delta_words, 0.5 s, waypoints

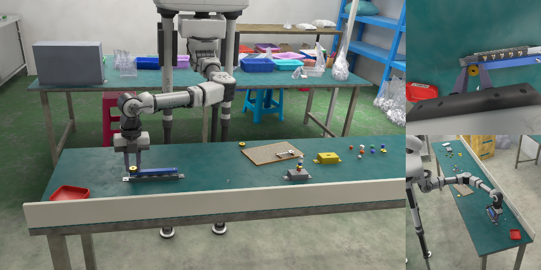R -214 599 947, -1 100 -1, 97 1 24, 24. Base. Camera 1502, 2 44 90, 100 -4 0

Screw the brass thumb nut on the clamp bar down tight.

R right 1 away 1 cw 19 tipright 1 close 10
